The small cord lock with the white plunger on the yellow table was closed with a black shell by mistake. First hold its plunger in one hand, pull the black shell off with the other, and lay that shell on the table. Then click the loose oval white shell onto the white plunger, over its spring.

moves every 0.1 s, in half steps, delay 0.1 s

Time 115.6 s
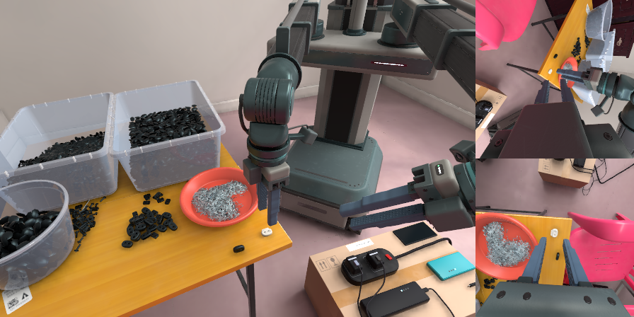C536 R509604343500600500536500407032e516541368 L537581320430564532440423522021e587541324

hold
hold
R501498502
hold
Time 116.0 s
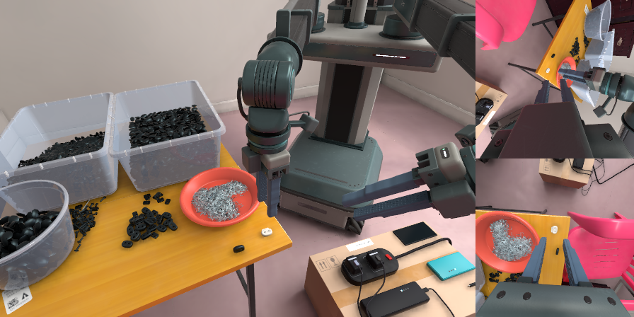C536 R509599343500600500536500407032e516536368 L537577320431565531439424523021e587536325

hold
hold
hold
hold
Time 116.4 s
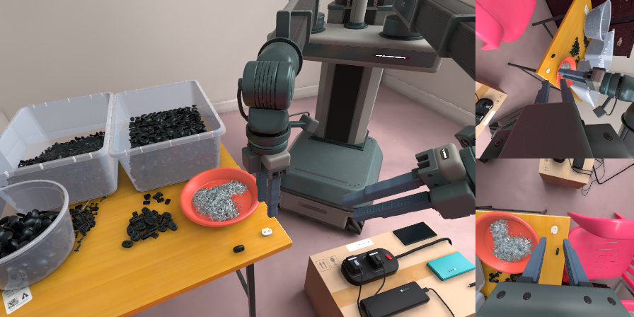C536 R509599343500600500535500407032e516536368 L537578320431565531439424523021e587536325

hold
hold
hold
hold
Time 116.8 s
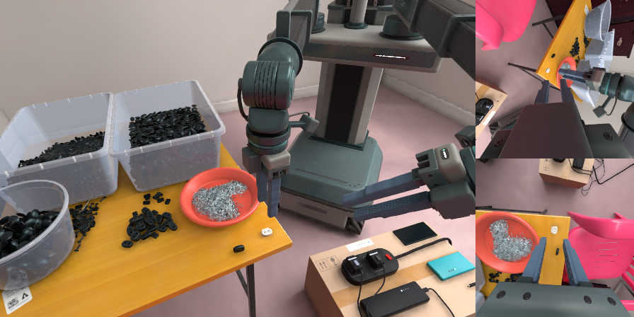C536 R509599343500600500536500407032e516536368 L537578320431565531439424523021e587536325

done
